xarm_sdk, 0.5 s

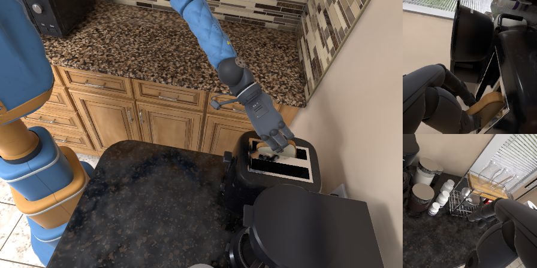R 430 43 417, 0 0 -100, 100 0 0, 96, tips 17 -13 122, 29 106 123, 6 107 125, -18 107 121. L 579 583 216, 54 49 -69, -82 49 -30, 0, tips 17 -33 124, 24 -55 125, 6 -44 73, -13 -41 65. Camera 723 180 700, -45 41 -79, 58 81 8
right.set_servo_cartesian([429.9, 42.7, 416.6, -179.9, 0.0, 90.0])
right.set_gripper_position(850)
right.move_thumb(16.8, -12.7, 121.9)
right.move_index(29.1, 106.0, 123.5)
right.move_middle(5.6, 107.0, 124.6)
right.move_ring(-18.0, 106.8, 121.1)
left.set_servo_cartesian([578.8, 583.4, 215.5, -156.5, 41.6, -104.8])
left.set_gripper_position(0)
left.move_thumb(16.6, -33.2, 123.8)
left.move_index(24.2, -54.6, 124.6)
left.move_middle(5.6, -43.7, 72.9)
left.move_ring(-13.2, -40.5, 65.3)

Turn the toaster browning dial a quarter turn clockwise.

right.set_servo_cartesian([429.7, 42.5, 416.6, -179.9, 0.0, 90.0])
left.set_servo_cartesian([578.6, 583.3, 215.7, -156.5, 41.5, -104.7])
left.set_gripper_position(165)
left.move_thumb(16.6, -22.0, 123.8)
left.move_index(25.2, -70.2, 124.8)
left.move_middle(5.6, -43.7, 74.4)
left.move_ring(-13.1, -40.5, 65.8)
